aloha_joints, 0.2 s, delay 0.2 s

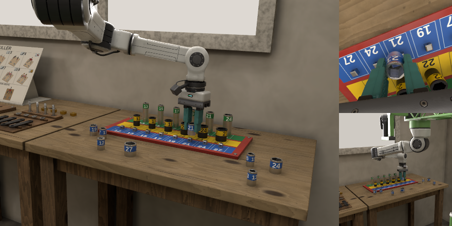R joints -31 78 100 98 -77 -82 -58, 747 -155 55, 0 0 -100, 19 98 0, 28. Torso joints 480. Base. Camera -248 -522 356, 88 40 -24, 42 -91 4
[-0.547, 1.363, 1.753, 1.718, -1.336, -1.429, -1.015, 0.30, 0.480, 0.000, 0.000, 0.000]

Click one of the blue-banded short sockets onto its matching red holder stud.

[-0.563, 1.359, 1.762, 1.684, -1.339, -1.413, -0.949, 0.00, 0.480, 0.000, 0.000, 0.000]
